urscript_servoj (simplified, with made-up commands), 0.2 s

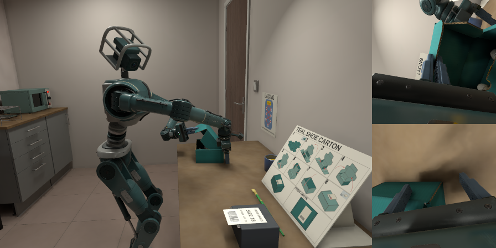R joints 84 31 -107 72 102 -51 42, 573 -127 50, 13 33 -94, -6 -94 -34, 99. L joints 64 23 -120 116 -56 -89 17, 421 -18 175, 89 -40 22, 23 -2 -97, 6. Torso joints 409. Base. Camera 296 -1334 507, 5 97 -22, 100 -6 -3
right: servoj([1.4618, 0.5341, -1.8590, 1.2630, 1.7797, -0.8964, 0.7251])
right: rq_move(25)
left: servoj([1.1232, 0.3972, -2.0934, 2.0311, -0.9747, -1.5490, 0.3021])
left: rq_move(242)
set_torso([0.409])
set_base([0.000, 0.000, 0.0000])

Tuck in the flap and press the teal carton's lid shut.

right: servoj([1.4630, 0.5339, -1.8572, 1.2643, 1.7823, -0.8988, 0.7208])
right: rq_move(24)
left: servoj([1.1456, 0.4281, -2.0372, 2.1176, -0.7552, -1.4841, 0.2813])
left: rq_move(215)
set_torso([0.408])
set_base([0.000, 0.000, -0.0001])
